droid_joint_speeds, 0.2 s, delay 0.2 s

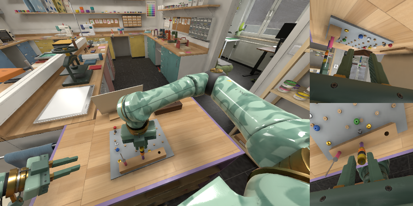R joints 92 28 -91 125 120 -108 -33, 342 -73 155, 0 1 -100, -27 -96 -1, 23. L joints 93 71 -118 119 -52 25 100, 406 182 111, 21 -79 -57, 97 25 0, 30. Torso joints 357. Base. Head -25 41. Camera 136 -36 552, 69 -32 -65, -43 -90 0

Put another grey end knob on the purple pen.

[0.01, 0.04, 0.06, -0.24, 0.06, -0.04, -0.24, 0.74, 0.00, 0.00, 0.00, 0.00, 0.00, 0.00, 0.00, 0.72, 0.000, 0.000, 0.000, 0.00, 0.00, 0.00]
